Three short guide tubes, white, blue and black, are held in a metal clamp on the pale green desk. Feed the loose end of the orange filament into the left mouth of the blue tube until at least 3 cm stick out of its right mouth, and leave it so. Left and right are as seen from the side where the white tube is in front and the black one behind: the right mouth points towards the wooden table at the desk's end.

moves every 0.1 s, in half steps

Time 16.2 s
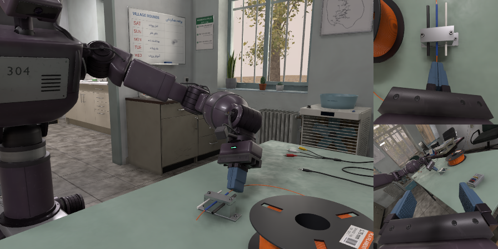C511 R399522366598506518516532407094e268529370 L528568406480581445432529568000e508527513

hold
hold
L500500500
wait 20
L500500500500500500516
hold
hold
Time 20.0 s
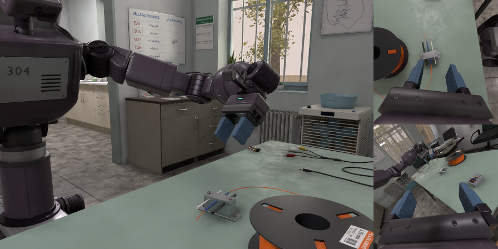C511 R399522366598506518516532407094e268529370 L523538407451574453444514581050e512516508

hold
L500500500
hold
hold
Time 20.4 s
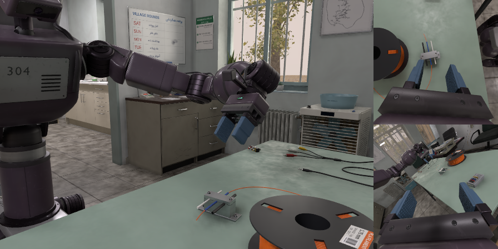C511 R399522366598506518516532407094e268529370 L523537407451574453444514581050e512516508

hold
hold
hold
hold
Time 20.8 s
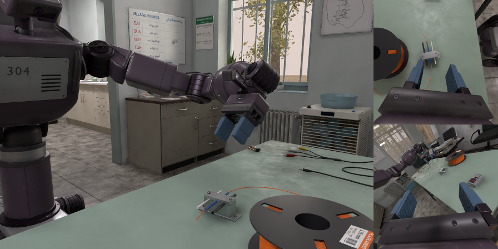C511 R399522366598506518516532407094e268529370 L523538407451574453444514581050e512516508

done
